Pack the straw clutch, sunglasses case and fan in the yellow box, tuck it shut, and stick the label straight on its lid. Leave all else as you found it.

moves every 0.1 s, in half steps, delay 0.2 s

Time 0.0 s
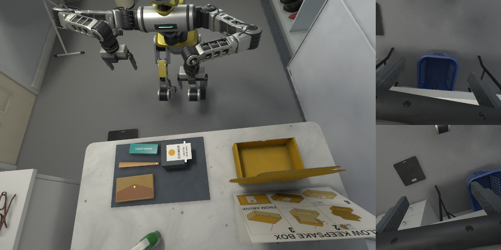C566 R409676407500600500600500493110e351633448 L494695387500600500600500493110e559651416

hold
B500500504
B500500515
B500500531
L503500500 B500500546
R503500500 B500500557
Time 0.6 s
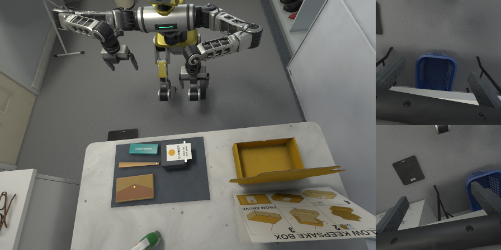C566 R412676406500600500600500496110e351633446 L497695388500600500600500496110e560651418

B500500565
R501500499 B500500570
B500500572
B500500570
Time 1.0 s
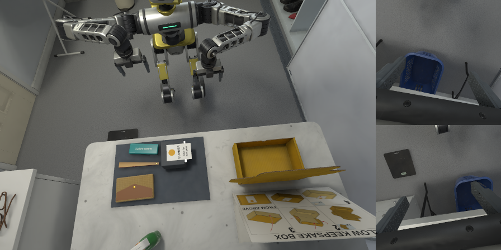C566 R425676399500600500599500511110e361633429 L512695394500600500599500511110e571651435

B500500565
B500500556
B500500544
B500500530
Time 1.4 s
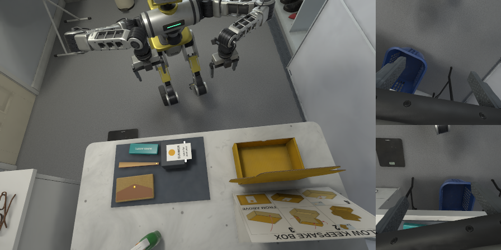C566 R448676393500600500594500534110e376633409 L534695408500600500594500534110e580651459

B500500515
R497500500 L499500499 B504500504
B512500499
B524500499
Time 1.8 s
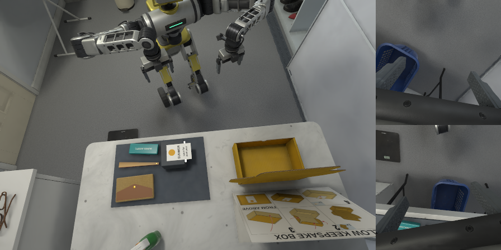C566 R456676392500600500591500541110e385633401 L540695414500600500591500541110e583651471

B535500500
B545500501
B553500501
B560500500
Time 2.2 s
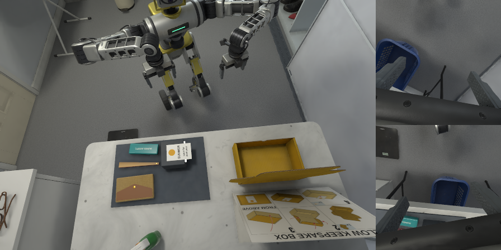C566 R460676382500600500591500541110e388633393 L544695403500600500591500541110e587651462

B564500500
B566500500
B566500501
B564500500
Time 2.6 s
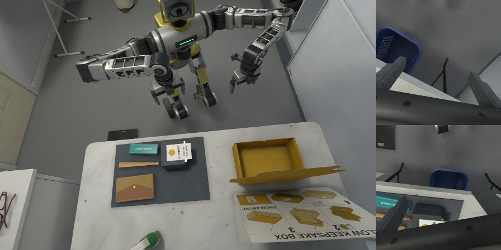C566 R471676358500600500591500541110e398633370 L555695379500600500591500541110e597651439

B560500500
B555500500
B547500501
B538500500
